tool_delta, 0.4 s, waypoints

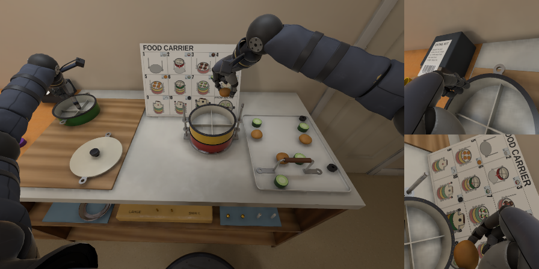R 77 315 481, 16 98 14, -70 1 72, 21, tips 14 20 124, 15 70 125, 7 44 69, -10 41 62, -21 40 56. L -559 442 598, 0 100 0, 70 0 -72, 96, tips 15 15 121, 21 -109 122, 4 -109 124, -12 -110 120, -28 -107 100. Base. Head 12 48. Camera 1381, 0 74 67, 100 0 0

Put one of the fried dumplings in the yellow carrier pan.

R502510499499500500485t500504499i500496499m500500499r500500499l500501499 L500501499t500500500i500500500m500500500l500500500 B500500500
